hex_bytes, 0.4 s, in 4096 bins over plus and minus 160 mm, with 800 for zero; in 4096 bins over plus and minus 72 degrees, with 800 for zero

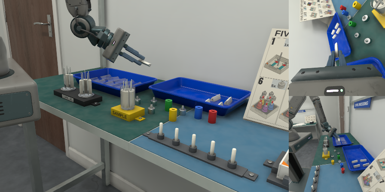R -13 158 881, 86 50 1, -48 83 -28, 11. Base. Camera 304, 1 31 95, 100 -2 0

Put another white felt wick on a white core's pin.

7239303D882C935C85E8E800800800
